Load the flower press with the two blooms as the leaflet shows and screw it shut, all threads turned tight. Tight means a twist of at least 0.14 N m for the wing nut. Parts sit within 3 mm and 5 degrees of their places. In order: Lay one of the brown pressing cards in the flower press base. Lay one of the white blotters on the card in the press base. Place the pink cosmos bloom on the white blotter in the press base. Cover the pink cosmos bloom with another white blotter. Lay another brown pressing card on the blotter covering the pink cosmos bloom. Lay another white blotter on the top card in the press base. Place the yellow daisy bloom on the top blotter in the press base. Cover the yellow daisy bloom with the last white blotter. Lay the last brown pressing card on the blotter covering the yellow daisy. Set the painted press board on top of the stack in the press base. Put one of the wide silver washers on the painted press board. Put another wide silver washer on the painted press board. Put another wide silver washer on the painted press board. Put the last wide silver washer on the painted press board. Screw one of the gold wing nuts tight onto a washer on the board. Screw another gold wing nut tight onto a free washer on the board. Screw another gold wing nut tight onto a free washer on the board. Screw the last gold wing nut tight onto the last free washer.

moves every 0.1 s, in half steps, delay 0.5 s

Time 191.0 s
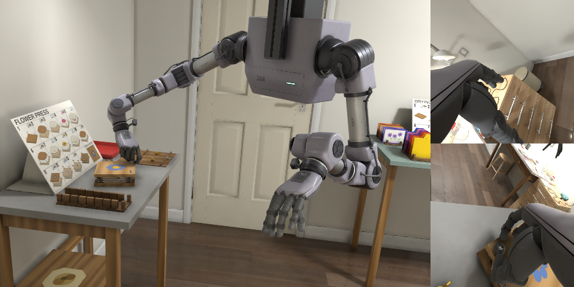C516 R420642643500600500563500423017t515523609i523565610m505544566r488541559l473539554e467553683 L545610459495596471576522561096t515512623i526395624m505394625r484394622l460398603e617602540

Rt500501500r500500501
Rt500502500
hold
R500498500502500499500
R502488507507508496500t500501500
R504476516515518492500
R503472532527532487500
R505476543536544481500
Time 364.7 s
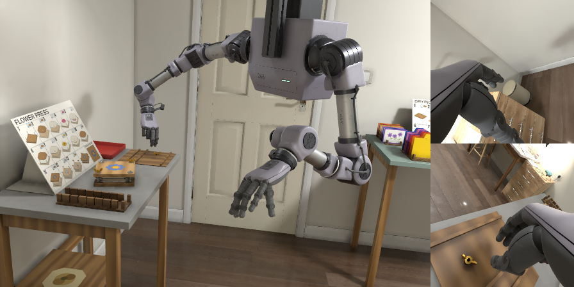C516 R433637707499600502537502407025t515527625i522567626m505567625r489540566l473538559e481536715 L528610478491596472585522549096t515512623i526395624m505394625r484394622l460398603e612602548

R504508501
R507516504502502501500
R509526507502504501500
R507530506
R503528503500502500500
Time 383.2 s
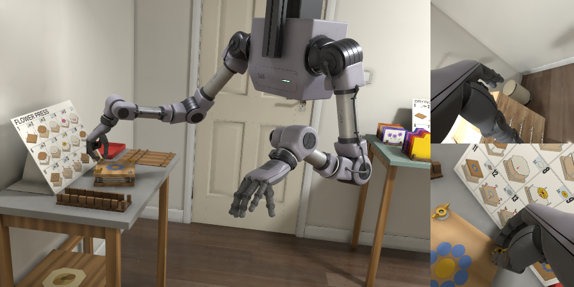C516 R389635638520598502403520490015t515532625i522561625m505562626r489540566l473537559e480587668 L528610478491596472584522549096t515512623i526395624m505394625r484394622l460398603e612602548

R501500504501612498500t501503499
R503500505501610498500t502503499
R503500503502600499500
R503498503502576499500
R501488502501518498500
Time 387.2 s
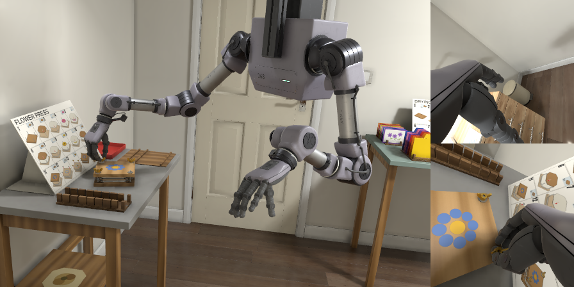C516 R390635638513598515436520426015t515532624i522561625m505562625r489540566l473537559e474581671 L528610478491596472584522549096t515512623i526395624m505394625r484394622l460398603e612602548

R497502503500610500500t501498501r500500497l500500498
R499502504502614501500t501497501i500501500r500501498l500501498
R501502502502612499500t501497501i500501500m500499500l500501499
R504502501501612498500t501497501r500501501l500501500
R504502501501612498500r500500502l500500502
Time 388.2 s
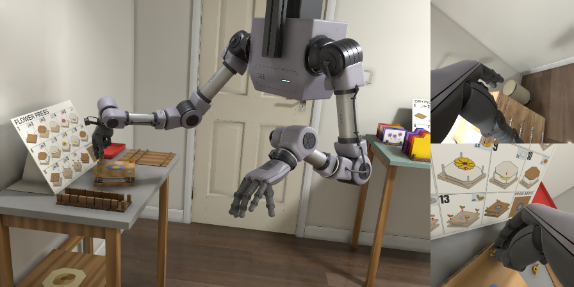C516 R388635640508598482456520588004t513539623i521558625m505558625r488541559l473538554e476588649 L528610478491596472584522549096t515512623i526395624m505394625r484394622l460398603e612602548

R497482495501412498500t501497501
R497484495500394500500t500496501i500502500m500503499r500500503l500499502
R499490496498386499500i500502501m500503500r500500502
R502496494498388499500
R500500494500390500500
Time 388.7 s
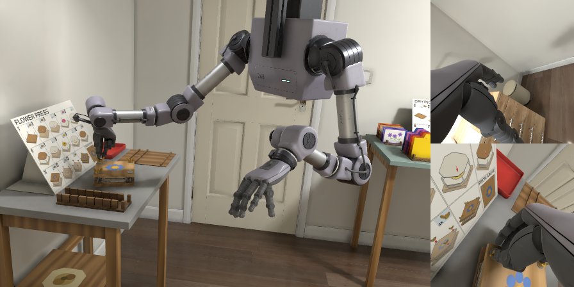C516 R388634640498598480507520598007t515537623i522559625m505559626r489540563l473538557e468581640 L528610478491596472584522549096t515512623i526395624m505394625r484394622l460398603e612602548

R500500492500388500500
R504500493498388499500
R505500495498390499500
R505500497498388499500
R505500497498388499500
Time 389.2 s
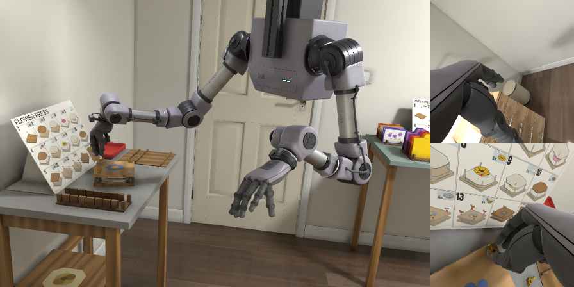C516 R389631639515598487425520563014t515533624i522561626m505561626r489540566l473537559e477588653 L528610478491596472584522549096t515512623i526395624m505394625r484394622l460398603e612602548

R505500497498392499500
R505500497498394499500
R506500500499396498500
R506500502499396498500
R505498504499394498500
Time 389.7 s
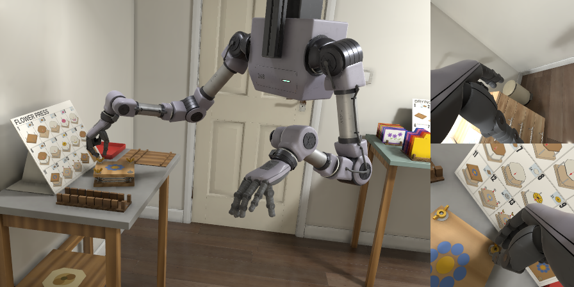C516 R390631638519598507407520470014t515533624i522561626m505561626r489540566l473537559e480586669 L528610478491596472584522549096t515512623i526395624m505394625r484394622l460398603e612602548

R503498503498398499500
R502498501498434499500
R502500499
hold
hold
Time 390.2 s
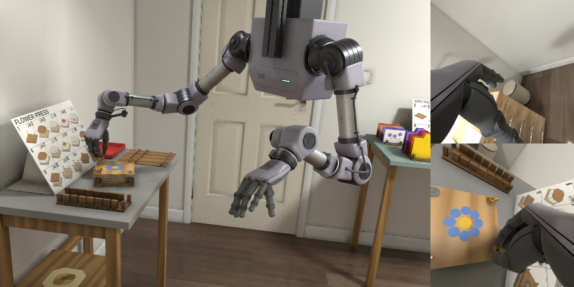C516 R391631639506598520470520407014t515533624i522561626m505561626r489540566l473537559e472579672 L528610478491596472584522549096t515512623i526395624m505394625r484394622l460398603e612602548

R497514497501508498500
R495526496502522499500
R495524495502548499500
R497514497502576501500
R496506499499594502500
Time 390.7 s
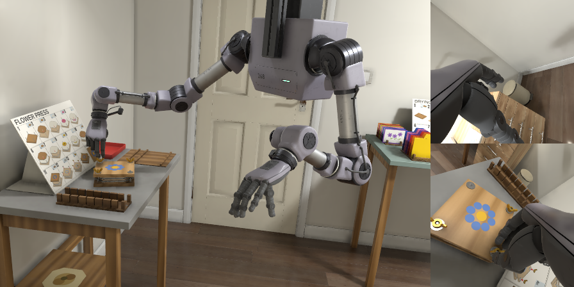C516 R391631639498598520508520402014t515533624i522561626m505561626r489540566l473537559e466575665 L529610478491596472584522549096t515512623i526395624m505394625r484394622l460398603e612602548

R496504501499604502500
R494502500500606500500m500499499
R494500500502606501500
R493500502501608502500
R493500504501610502500
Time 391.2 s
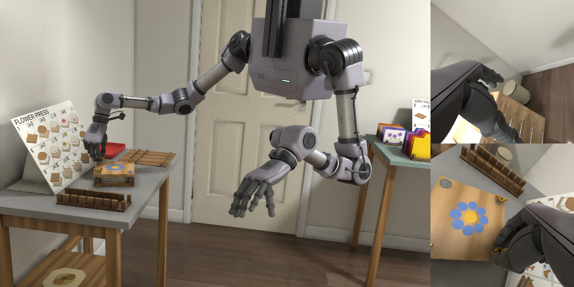C516 R390635638507598520469521407015t514532624i522561626m505562626r489540566l473537559e469578667 L528610478491596472584522549096t515512623i526395624m505394625r484394622l460398603e612602548

R495502505499612502500
R496500505502612501500m500498500
R496500507502614501500
R498500506502612501500
R500500506502612501500
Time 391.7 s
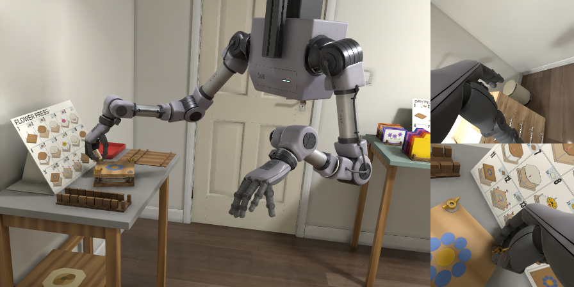C516 R389635638520598506406521472015t515532624i522561626m505562625r489540566l473537559e479586669 L529610478491596472584522549096t515512623i526395624m505394625r484394622l460398603e612602548

R500500506502612501500
R500500506502614501500t501501500
R503500505502612501500
R503500505502598501500t501502500m500499499
R503498503500576500500
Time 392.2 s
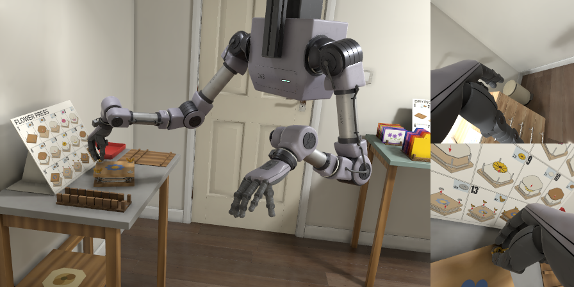C516 R388635638516598487426520564015t515532624i522561626m505561626r489540566l473537559e479589654 L528610478491596472584522549096t515512623i526395624m505394625r484394622l460398603e612602548

R500490500500514500500
R496482499500452500500t502503500
R497482497501410498500
R499484496501394498500t500500499m500501501
R497490495498388499500t499499500
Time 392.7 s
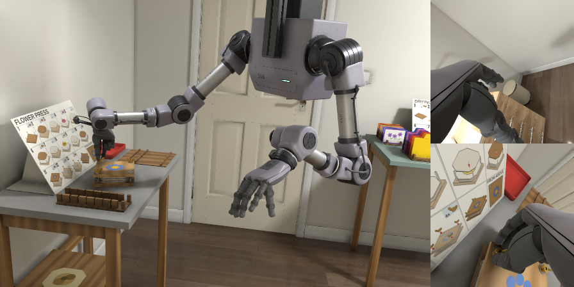C516 R388635640499598481508519598015t514531625i522561626m505561625r489540566l473537559e469582640 L528610478491596472584522549096t515512623i526395624m505394625r484394622l460398603e612602548

R500496494498386499500
R500500494498386499500
R502500492498386499500
R502500494498388499500
R504500495498388499500
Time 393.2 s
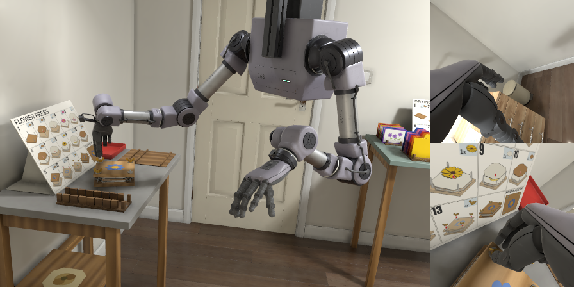C516 R388631639510598483455519587012t516534624i522561626m505561625r489540566l473537559e473585645 L528610478491596472584522549096t515512623i526395624m505394625r484394622l460398603e612602548

R505500497498390499500
R505500497496386499500
R505500497496390499500
R504498499496394499500
R506498500498394499500
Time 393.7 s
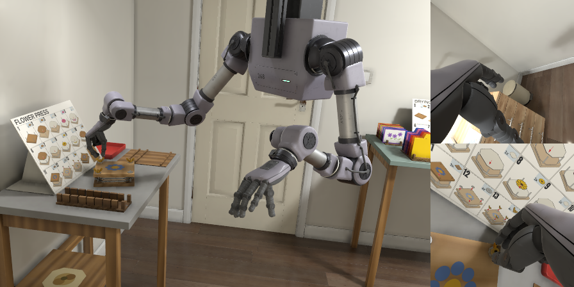C516 R389631638521598500403521509014t515533625i522561626m505561626r489540566l473537559e479588662 L528610478491596472584522549096t515512623i526395624m505394625r484394622l460398603e612602548

R506498502498392499500
R505500504499392498500
R503500503499398498500
R502498499498436499500
R502498499498474499500
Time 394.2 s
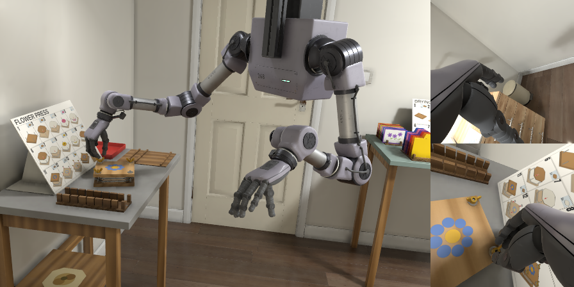C516 R390631638513598517439521423014t515533625i522561626m505561626r489540566l473537559e475582672 L529610478491596472584522549096t515512623i526395624m505394625r484394622l460398603e612602548

hold
hold
R498514501501512498500
R498526501500526500500
R498524499502552501500
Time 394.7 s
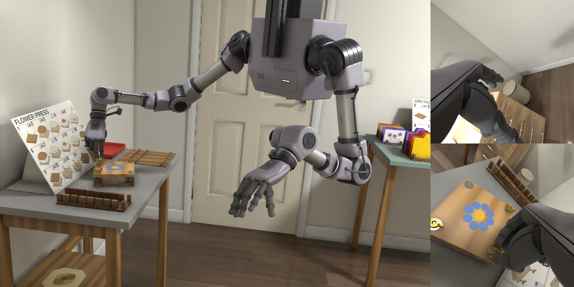C516 R390631638498598520508520402014t515533625i522561626m505561626r489540566l473537559e465575664 L528610478491596472584522549096t515512623i526395624m505394625r484394622l460398603e612602548

R497512497502576501500
R494506498500594500500
R494502500499602502500
R494502500501606502500
R494500500502606501500m500499499
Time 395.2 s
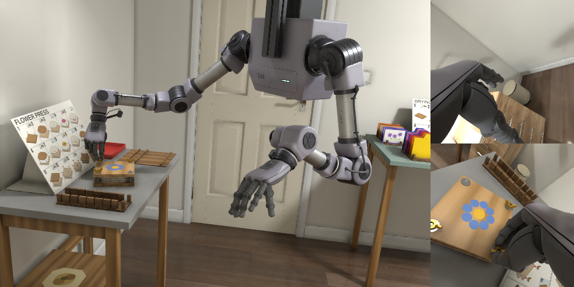C516 R390635639501598520498520402014t515533625i522561626m505562626r489540566l473537559e465576664 L528610478491596472584522549096t515512623i526395624m505394625r484394622l460398603e612602548

R493500502500610500500
R495500505499612502500m500498499
R495502505501614502500
R496502505502614501500
R496500505502612501500
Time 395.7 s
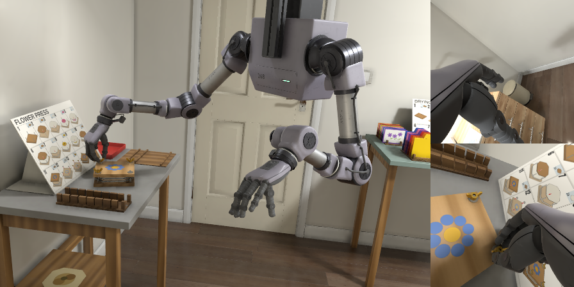C516 R389635638516598514425521438015t515532625i522561626m505562626r489540566l473537559e476583670 L529610478491596472584522549096t515512623i526395624m505394625r484394622l460398603e612602548

R498500506502614501500
R498500506502614501500
R500500506502612501500
R502500507502612501500t501501499
R503500505500610500500
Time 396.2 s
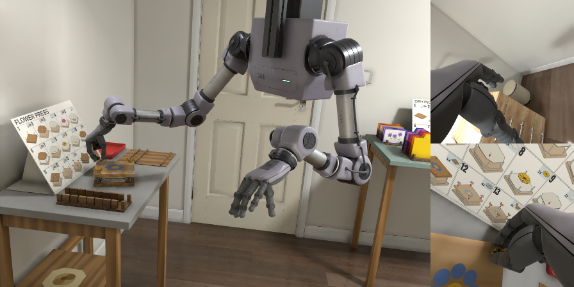C516 R388636638520598494407521530015t515532625i522561626m505562625r489540566l473537559e480589661 L528610478491596472584522549096t515512623i526395624m505394625r484394622l460398603e612602548

R503500503501598498500t501502499m500499500
R501498502501576498500t502503499
R500488500501516498500
R496480499500452500500
R496480499500410500500
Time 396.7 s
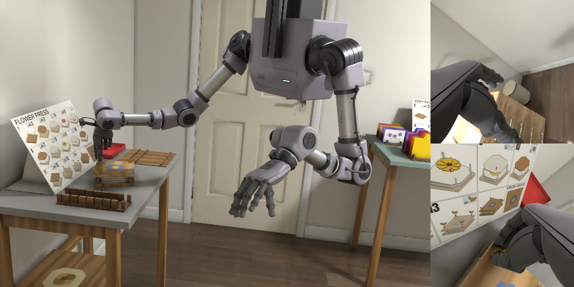C516 R388636639505598481475520595016t514531625i522561626m505561625r489540566l473537559e473586645 L528610478491596472584522549096t515512623i526395624m505394625r484394622l460398603e612602548

R497486495499396498500t500500501m500501500
R498492493499388498500t499499501
R498496493498388499500
R502500494498386499500
R502500494498388499500
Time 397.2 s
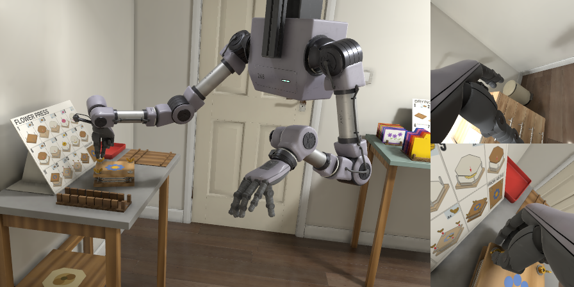C516 R388633640502598481491519598013t516533624i522561626m505560625r489540566l473537559e469582640 L528610478491596472584522549096t515512623i526395624m505394625r484394622l460398603e612602548

R502500494498388499500
R504500495498388499500
R505500495498388499500
R507500498496386499500
R505500497496390499500
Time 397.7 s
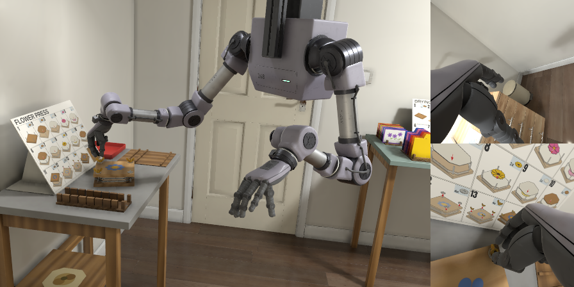C516 R388631638519598492414520546014t515532625i522561626m505561625r489540566l473537559e478588655 L529610478491596472585522549096t515512623i526395624m505394625r484394622l460398603e612602548

R504500499496392499500
R506500500496394499500
R506498502499396498500
R505498504499392498500
R504498501498398499500
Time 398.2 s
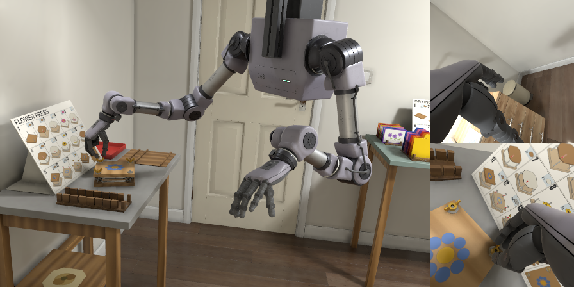C516 R389632638518598511415521452014t515532625i522561626m505561625r489540566l473537559e478585670 L528610478491596472584522549096t515512623i526395624m505394625r484394622l460398603e612602548

R502500501498434499500
hold
R502500501501496498500
hold
hold
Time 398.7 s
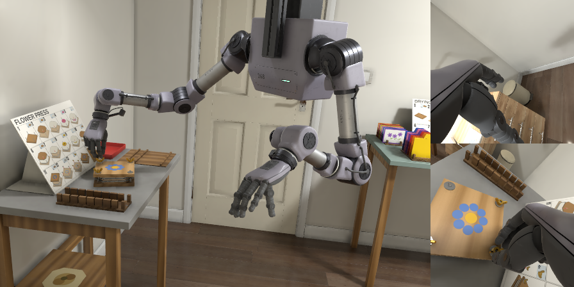C516 R390631639502598521490521403014t515532625i522561626m505561625r489540566l473537559e469577668 L528610478491596472584522549096t515512623i526395624m505394625r484394622l460398603e612602548

R498514499500510500500
R499524498500522500500
R499524498500550500500
R497514497499576502500
R496506499499596502500
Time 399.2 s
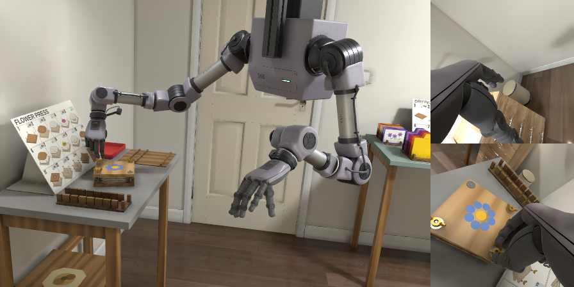C516 R390631639498598520510520403014t515532625i522561626m505561625r489540566l473537559e464575663 L528610478491596472584522549096t515512623i526395624m505394625r484394622l460398603e612602548

R494502498499604502500
R494500498500606500500
R494500500500606500500
R494502500500608500500m500499500
R495502503500610500500
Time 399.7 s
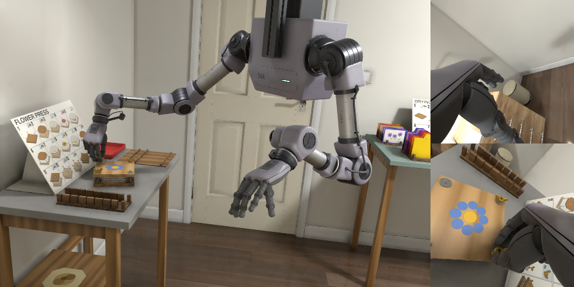C516 R390635638506598519470520407015t515532625i522561626m505562625r489540566l473537559e469578666 L528610478491596472584522549096t515512623i526395624m505394625r484394622l460398603e612602548

R495502503502612501500t501502499
R495500505502612501500
R496500505502614501500m500499500
R498500506502614501500
R498500506502614501500
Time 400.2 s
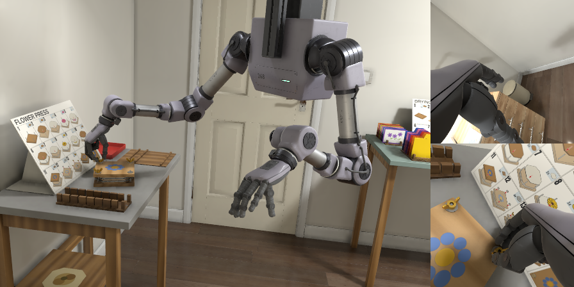C516 R389636638520598506407521471015t514531625i522561626m505562625r489540566l473537559e479586669 L528610478491596472584522549096t515512623i526395624m505394625r484394622l460398603e612602548

R500500506500612500500t501503500m500499500
R501500504501612498500
R501500504501612498500t502503500m500499500
R503500503501598498500
R503498503501576498500t502503499
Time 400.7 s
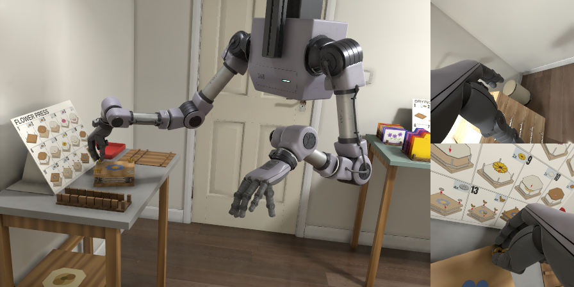C516 R388636638515598487426520564015t515531624i522561626m505562625r489540566l473537559e479589654 L529610478491596472584522549096t515512623i526395624m505394625r484394622l460398603e612602548

R502490501501516498500
R498482499501454498500t502503499
R499480498501412498500m500500499
R497484495500394500500t499499501m500501500
R498490493500388500500t499498501m500501500
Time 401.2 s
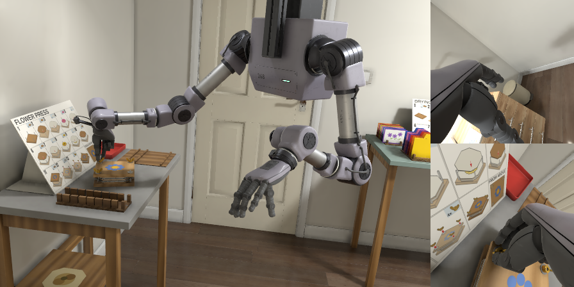C516 R388636639498598480507520598014t515532625i522561626m505561626r489540566l473537559e469582640 L528610478491596472584522549096t515512623i526395624m505394625r484394622l460398603e612602548

R500496494500388500500
R500500494498388499500
R502502494498388499500
R502500494498388499500
R504500495498388499500
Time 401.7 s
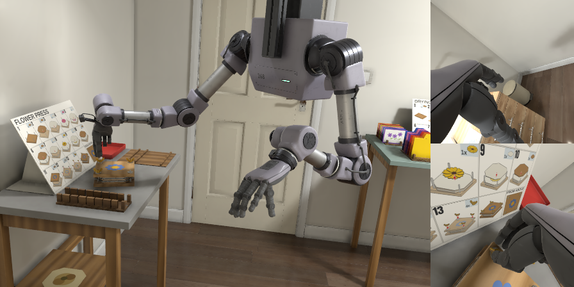C516 R388632639508598482463520591012t516534624i522561626m505561625r489540566l473537559e473586645 L528610478491596472584522549096t515512623i526395624m505394625r484394622l460398603e612602548

R505500495498388499500
R505500497498388499500
R505500497498392499500
R504498499496392499500
R506500502496394499500
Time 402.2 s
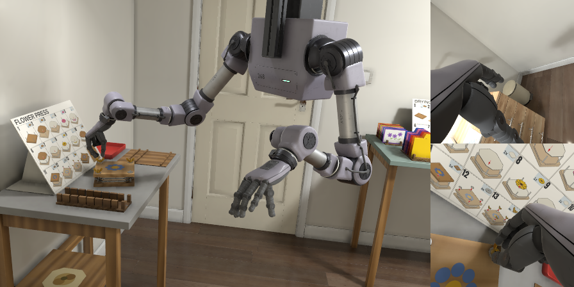C516 R388632638520598497404520518014t516533625i522561626m505561625r489540566l473537559e480588662 L528610478491596472584522549096t515512623i526395624m505394625r484394622l460398603e612602548

R506498502498394499500
R506500502499394498500
R504498501499396498500
R502498501498432499500
hold
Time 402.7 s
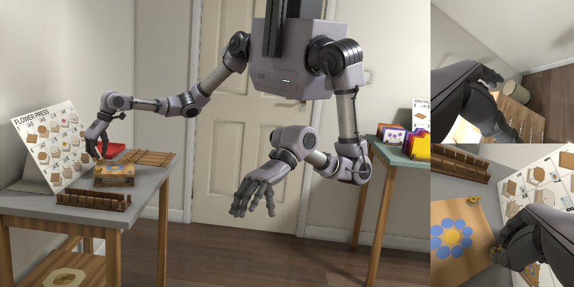C516 R390632638514598515432521430014t516533625i522561626m505561625r489540566l473537559e475582672 L528610478491596472584522549096t515512623i526395624m505394625r484394622l460398603e612602548

R504502501501496498500
hold
hold
R498512501500510500500
R498524501500524500500
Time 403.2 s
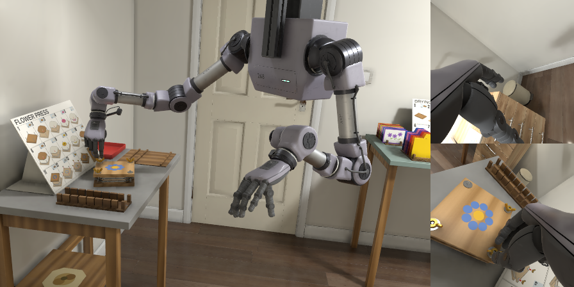C516 R390631638497598519509520402014t516533625i522561626m505561625r489540566l473537559e465575664 L528610478491596472584522549096t515512623i526395624m505394625r484394622l460398603e612602548

R498524499500552500500
R497514497502578501500
R496506499502596501500
R494502498500602500500
R494500498499606502500m500499500
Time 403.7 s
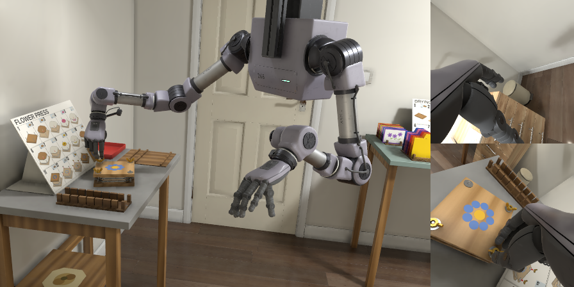C516 R390632638498598520507520402014t516533625i522561626m505561625r489540566l473537559e465575663 L528610478491596472584522549096t515512623i526395624m505394625r484394622l460398603e612602548

R494500500499606502500
R496502501499608502500
R495502503500610500500t500501499
R495502503500614500500
R495500503500614500500
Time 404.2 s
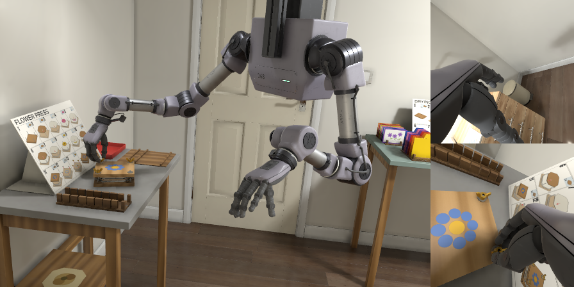C516 R389635638514598516437521425015t515532625i522561626m505562625r489540566l473537559e473581669 L528610478491596472584522549096t515512623i526395624m505394625r484394622l460398603e612602548

R496500505502612501500m500498499
R496500505502614501500t501502499
R499500504500614500500t501503499
R501500504501614498500
R501500504501612498500
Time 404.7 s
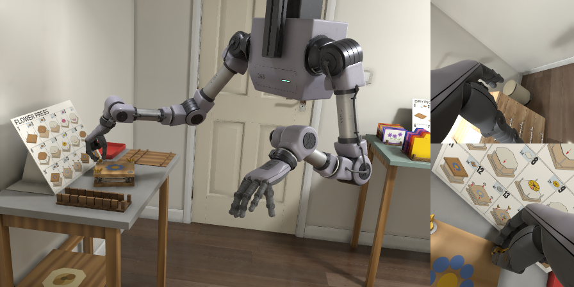C516 R388636638520598498403520510016t514531624i522561626m505562626r489540566l473537559e480588664 L528610478491596472584522549096t515512623i526395624m505394625r484394622l460398603e612602548

R501500504502612499500t502503500
R503500505502600499500
R503496503501578498500
R500488500501516498500t503503500m500501501
R496482499501452498500
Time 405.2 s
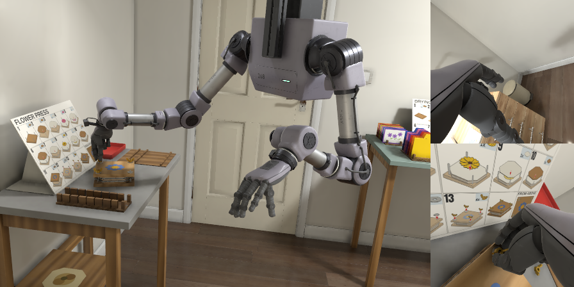C516 R388636639508598482457520588015t514531624i522561626m505561625r489540566l473537559e476588648 L529610478491596472584522549096t515512623i526395624m505394625r484394622l460398603e612602548

R499482498501412498500
R499484496499396498500t499499500
R498490493498388499500
R498496493498388499500
R502500494500388500500t499499500
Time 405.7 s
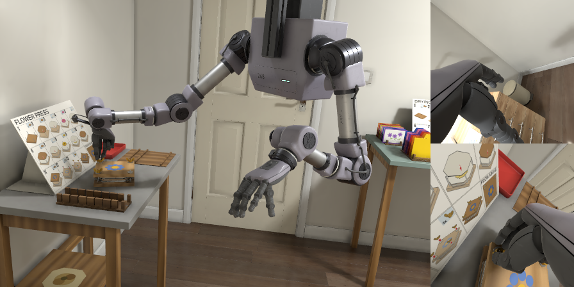C516 R387634639498598481507519598013t516533624i522561626m505561625r489540566l473537559e467580638 L528610478491596472584522549096t515512623i526395624m505394625r484394622l460398603e612602548

R502500492500388500500
R504500495498388499500
R504500495498390499500
R505500497498388499500
R505502497498390499500
